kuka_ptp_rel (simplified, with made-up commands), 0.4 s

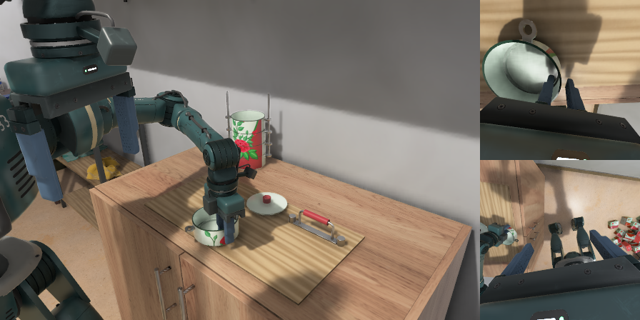R joints 130 12 -91 89 -50 98 -100, 352 17 383, 0 0 -100, 0 -100 0, 110. L joints 17 77 -30 124 73 -87 93, 332 354 39, 0 0 -100, 81 -59 0, 24. Torso joints 366. Base. Camera 656 -242 553, -38 82 -43, 91 41 -3

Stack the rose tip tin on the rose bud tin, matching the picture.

L: PTP_REL {A1 0.47, A2 -0.67, A3 -0.21, A4 -0.28, A5 -0.20, A6 -1.03, A7 -0.02}
L: GRIP(0.0)
